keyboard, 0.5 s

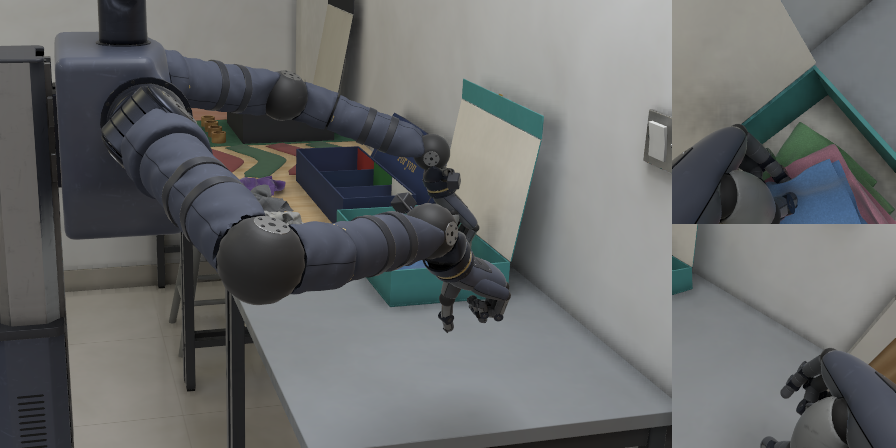R 205 594 1394, -7 95 30, 90 -7 43, 27, tips 15 18 124, 15 76 125, 7 44 74, -10 40 66, -21 39 60. L 243 703 1964, -29 95 -8, -92 -30 -24, 0, tips 13 -39 123, 17 -54 124, 7 -45 63, -10 -43 57, -22 -42 51. Base. Camera 1556, 1 31 95, 100 -2 0

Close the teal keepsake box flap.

R> x1 L> d8 r7 w2 i2 l7 z22 thumb -1 26 3 index -2 -25 3 middle 0 1 8 ring 0 2 8 little 1 2 6
